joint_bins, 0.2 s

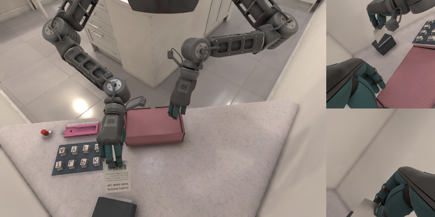R joints 61 30 -76 83 -16 -49 88, 752 -103 200, 70 3 -72, 72 3 70, 0, tips 15 39 124, 23 49 125, 6 52 125, -10 43 56. L joints 64 40 -75 112 41 -72 54, 536 70 160, 1 0 -100, -95 31 -1, 36, tips 14 -21 124, 24 -73 125, 6 -73 125, -10 -41 66. Torso joints 388. Base. Camera 870 33 666, -55 -2 -83, -4 100 0

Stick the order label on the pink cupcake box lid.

126 145 127 144 125 155 131 0 128 128 128 128 128 128 128 128 128 128 128 128 128 128 128 128 128 128 128 97 128 128 128 128 128 128 128 128 128 128 128 128 127 128 128 128
